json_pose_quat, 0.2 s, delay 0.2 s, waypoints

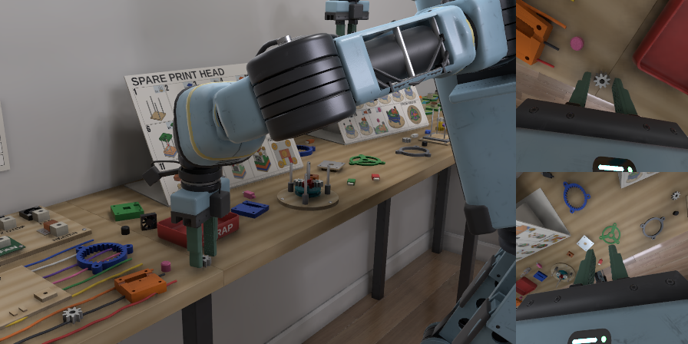R 401 -364 298, 1 0 -100, -57 -82 -1, 23. L 427 369 19, 0 0 -100, -2 -100 0, 36. Base. Camera -1 1096 429, 39 -87 -30, -91 -41 0
{"right": {"position": [0.401, -0.364, 0.298], "rotation": [0.002, -0.955, 0.296, -0.002], "gripper": 0.023}, "left": {"position": [0.427, 0.369, 0.019], "rotation": [0.001, 1.000, -0.010, 0.002], "gripper": 0.036}, "base": [0.000, 0.000, 0.000]}

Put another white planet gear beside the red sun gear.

{"right": {"position": [0.402, -0.363, 0.298], "rotation": [0.001, -0.955, 0.298, -0.003]}, "left": {"position": [0.427, 0.369, 0.011], "rotation": [0.000, 1.000, -0.005, 0.003]}}
